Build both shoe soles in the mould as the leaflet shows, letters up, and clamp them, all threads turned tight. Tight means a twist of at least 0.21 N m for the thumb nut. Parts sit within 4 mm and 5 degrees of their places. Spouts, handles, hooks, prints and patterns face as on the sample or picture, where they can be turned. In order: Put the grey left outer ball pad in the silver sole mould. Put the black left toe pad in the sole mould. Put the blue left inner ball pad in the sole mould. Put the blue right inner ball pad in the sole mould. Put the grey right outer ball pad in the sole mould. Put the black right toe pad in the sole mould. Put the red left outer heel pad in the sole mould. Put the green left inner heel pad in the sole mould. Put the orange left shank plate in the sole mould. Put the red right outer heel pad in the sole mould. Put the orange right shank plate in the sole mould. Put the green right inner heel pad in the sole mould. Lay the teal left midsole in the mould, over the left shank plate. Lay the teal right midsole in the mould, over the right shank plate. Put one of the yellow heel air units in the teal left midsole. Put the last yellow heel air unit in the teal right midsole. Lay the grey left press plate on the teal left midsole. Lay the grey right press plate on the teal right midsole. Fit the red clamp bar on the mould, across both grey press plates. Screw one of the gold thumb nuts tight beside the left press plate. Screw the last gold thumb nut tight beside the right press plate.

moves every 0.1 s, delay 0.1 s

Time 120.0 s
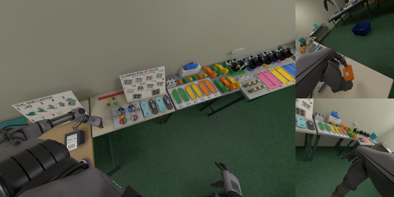C564 R595674214500600500553500585096t515488623i526605624m505606625r484606622l460602603e575602115 L395719293499600499401499515027t515484624i523427626m505457568r489459561l473462555e359604256 E532564

L543474520501491499500
L544480520501491500500
L545487520500491500500
L545494520500490499500
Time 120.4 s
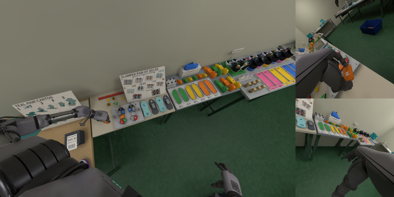C564 R595674214500600500553500585096t515488623i526605624m505606625r484606622l460602603e575602115 L410709300499600500400499504027t515484624i523427626m505457568r488459561l473462555e357599261 E532564

L546498521500490499500
L545501521500490500500
L546503522501490500500
L545506521501491500500
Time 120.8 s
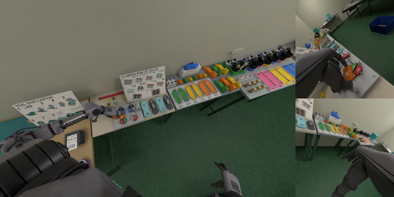C564 R595674214500600500553500585096t515488623i526605624m505606625r484606622l460602603e575602115 L431706309500600499401500489027t515484624i523427626m505457568r488459561l473462555e366618252 E532564

L545511521501491500500
L544517520500491500500
L542522519500491500500
L540525518500492500500
